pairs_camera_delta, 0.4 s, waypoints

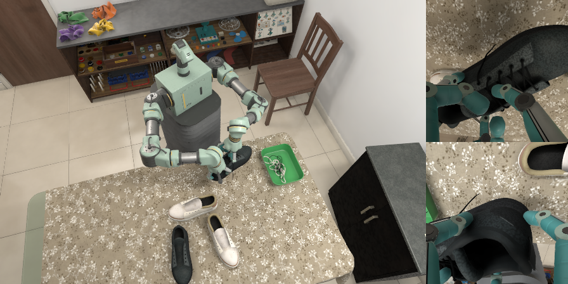R 30 154 1452, 13 37 92, -95 -21 22, 88, tips 0 -46 146, 43 24 146, -53 29 146. L 89 70 1456, -11 59 80, 75 -47 46, 9, tips 0 0 146, 16 -10 109, -17 -9 108. Base. Camera 1564, -1 -52 -85

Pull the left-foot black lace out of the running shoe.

R: position x=+0 y=+0 z=+0 rotation rx=+0.3 ry=+0.2 rz=-0.2 grip=-15 thumb thumb_x=-1 thumb_y=+24 thumb_z=-6 index index_x=-27 index_y=-14 index_z=-6 middle middle_x=+39 middle_y=-24 middle_z=-9 | L: position x=-8 y=+8 z=+5 rotation rx=-1.9 ry=-2.2 rz=+1.4 thumb thumb_x=+0 thumb_y=+1 thumb_z=+1 index index_x=+0 index_y=+0 index_z=+0 middle middle_x=+0 middle_y=+0 middle_z=+0 | base forward=+0 left=+0 turn_left=+0.0
